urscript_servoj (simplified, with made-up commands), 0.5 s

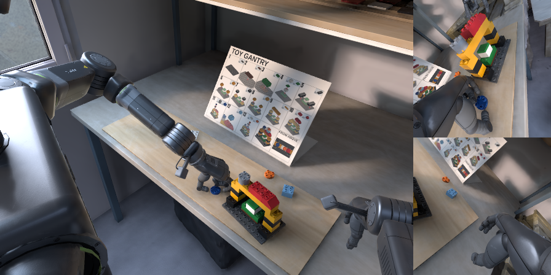R joints 73 44 -85 80 77 -43 4, 582 -204 89, 0 0 -100, 83 55 0, 54, tips 14 12 124, 23 80 125, 6 81 125, -10 40 66, -22 39 59. L joints 70 48 -105 108 35 -37 49, 427 135 4, 1 0 -100, -79 61 -1, 26, tips 17 -18 106, 16 -75 107, 6 -44 74, -10 -40 66, -21 -39 60. Torso joints 353. Base. Camera 73 -343 705, 43 64 -63, 83 -56 0
right: servoj([1.2723, 0.7624, -1.4912, 1.3882, 1.3369, -0.7585, 0.0671])
right: rq_move(112)
right: set_thumb([0.014, 0.012, 0.124])
right: set_index([0.023, 0.080, 0.125])
right: set_middle([0.006, 0.081, 0.125])
right: set_ring([-0.010, 0.040, 0.066])
right: set_little([-0.022, 0.039, 0.059])
left: servoj([1.2208, 0.8438, -1.8384, 1.8888, 0.6192, -0.6393, 0.8574])
left: rq_move(186)
left: set_thumb([0.017, -0.018, 0.106])
left: set_index([0.016, -0.075, 0.107])
left: set_middle([0.006, -0.044, 0.074])
left: set_ring([-0.010, -0.040, 0.066])
left: set_little([-0.021, -0.039, 0.060])
set_torso([0.353])
set_base([0.000, 0.000, 0.0000])

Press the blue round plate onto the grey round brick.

right: servoj([1.2725, 0.7627, -1.4911, 1.3893, 1.3365, -0.7588, 0.0678])
right: rq_move(113)
right: set_thumb([0.015, 0.012, 0.124])
right: set_index([0.023, 0.081, 0.125])
right: set_little([-0.021, 0.039, 0.060])
left: servoj([1.2210, 0.8441, -1.8383, 1.8902, 0.6198, -0.6417, 0.8571])
left: rq_move(201)
left: set_thumb([0.016, -0.022, 0.106])
left: set_index([0.016, -0.071, 0.108])
left: set_middle([0.006, -0.043, 0.074])
left: set_ring([-0.010, -0.040, 0.067])
